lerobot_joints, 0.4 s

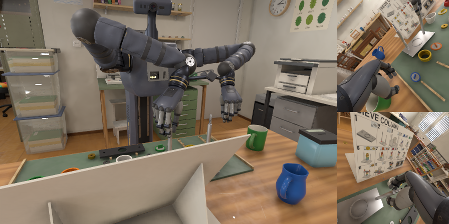R joints 113 28 -118 106 82 -97 140, 524 -190 171, 0 0 -100, 39 -92 0, 22, tips 15 28 124, 23 66 125, 7 65 125, -10 40 66, -21 39 60. L joints 107 52 -116 127 60 -49 58, 470 127 142, 0 -1 -100, -86 51 0, 27, tips 15 -26 124, 23 -68 125, 7 -68 125, -10 -40 66, -21 -39 60. Torso joints 592. Base. Camera 977 -500 411, -79 53 -31, 55 84 2
{"right_j1.pos": 113.2, "right_j2.pos": 28.4, "right_j3.pos": -118.3, "right_j4.pos": 105.8, "right_j5.pos": 81.5, "right_j6.pos": -97.0, "right_j7.pos": 139.7, "right_grip.pos": 23, "right_thumb_x.pos": 15.0, "right_thumb_y.pos": 28.3, "right_thumb_z.pos": 124.3, "right_index_x.pos": 23.5, "right_index_y.pos": 65.8, "right_index_z.pos": 125.3, "right_middle_x.pos": 6.8, "right_middle_y.pos": 64.8, "right_middle_z.pos": 125.5, "right_ring_x.pos": -9.9, "right_ring_y.pos": 40.1, "right_ring_z.pos": 66.0, "right_little_x.pos": -21.4, "right_little_y.pos": 39.0, "right_little_z.pos": 59.7, "left_j1.pos": 107.5, "left_j2.pos": 52.0, "left_j3.pos": -115.6, "left_j4.pos": 127.4, "left_j5.pos": 59.6, "left_j6.pos": -49.4, "left_j7.pos": 57.8, "left_grip.pos": 28, "left_thumb_x.pos": 14.7, "left_thumb_y.pos": -26.0, "left_thumb_z.pos": 123.9, "left_index_x.pos": 23.5, "left_index_y.pos": -68.0, "left_index_z.pos": 125.4, "left_middle_x.pos": 6.6, "left_middle_y.pos": -67.8, "left_middle_z.pos": 125.3, "left_ring_x.pos": -9.8, "left_ring_y.pos": -40.0, "left_ring_z.pos": 65.9, "left_little_x.pos": -20.9, "left_little_y.pos": -39.3, "left_little_z.pos": 59.6, "t1.pos": 592.4, "forward.pos": 0.0, "left.pos": 0.0, "turn_left.pos": 0.0}

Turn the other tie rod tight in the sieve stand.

{"right_j1.pos": 117.5, "right_j2.pos": 41.3, "right_j3.pos": -121.8, "right_j4.pos": 119.3, "right_j5.pos": 64.2, "right_j6.pos": -75.9, "right_j7.pos": 105.4, "right_grip.pos": 10, "right_thumb_x.pos": 15.3, "right_thumb_y.pos": 37.5, "right_thumb_z.pos": 121.8, "right_index_x.pos": 23.5, "right_index_y.pos": 60.4, "right_index_z.pos": 124.0, "right_middle_x.pos": 6.5, "right_middle_y.pos": 59.3, "right_middle_z.pos": 123.9, "right_ring_x.pos": -9.9, "right_ring_y.pos": 40.1, "right_ring_z.pos": 64.9, "right_little_x.pos": -21.0, "right_little_y.pos": 39.3, "right_little_z.pos": 59.1, "left_j1.pos": 107.5, "left_j2.pos": 52.0, "left_j3.pos": -115.6, "left_j4.pos": 127.4, "left_j5.pos": 59.7, "left_j6.pos": -49.4, "left_j7.pos": 57.7, "left_grip.pos": 28, "left_thumb_x.pos": 14.8, "left_thumb_y.pos": -25.8, "left_thumb_z.pos": 123.9, "left_index_x.pos": 23.6, "left_index_y.pos": -68.7, "left_index_z.pos": 125.0, "left_middle_x.pos": 6.6, "left_middle_y.pos": -67.7, "left_middle_z.pos": 125.3, "left_ring_x.pos": -9.9, "left_ring_y.pos": -39.9, "left_ring_z.pos": 65.9, "left_little_x.pos": -21.5, "left_little_y.pos": -39.4, "left_little_z.pos": 59.4, "t1.pos": 591.8, "forward.pos": 0.1, "left.pos": 0.0, "turn_left.pos": 0.0}
